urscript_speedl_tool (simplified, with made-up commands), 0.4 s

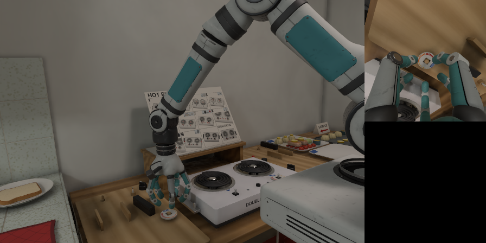R -59 372 716, 1 100 0, -21 0 98, 60, tips 0 -38 147, 36 -12 146, 22 30 146, -22 30 146, -36 -12 146. Base. Camera 446, -1 18 98, 100 5 0

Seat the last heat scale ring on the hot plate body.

speedl(in_tool([0.012, -0.006, 0.036, 0.00, 0.00, 0.00]), a=5)
rq_move(149)
set_thumb([0.000, 0.000, 0.000])
set_index([0.000, 0.000, 0.000])
set_middle([0.000, 0.000, 0.000])
set_ring([0.000, 0.000, 0.000])
set_little([0.000, 0.000, 0.000])
set_base([0.000, 0.000, 0.000])
